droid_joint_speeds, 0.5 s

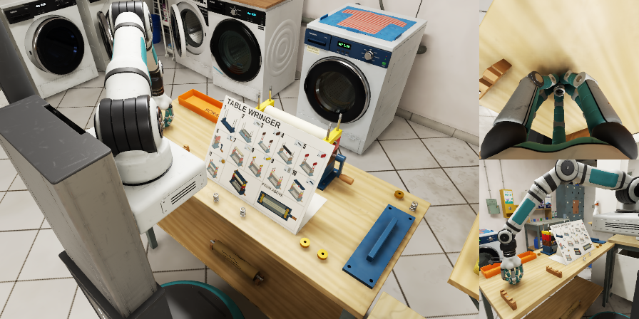R joints -51 69 70 0 41 145, 462 498 20, 0 0 -100, -6 -100 0, 15, tips 0 -14 147, 14 -5 148, 9 13 147, -10 13 147, -14 -5 148. Torso joints 817. Base. Camera -219 -546 879, 56 50 -67, 66 -75 -1

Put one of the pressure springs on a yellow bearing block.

[0.02, -0.18, 0.14, 0.00, 0.04, 0.04, 1.00, 0.000, 0.012, -0.007, -0.014, 0.006, -0.012, -0.011, -0.014, -0.011, 0.011, -0.013, -0.011, 0.016, 0.006, -0.011, 0.000, 0.000, 0.000, 0.000]
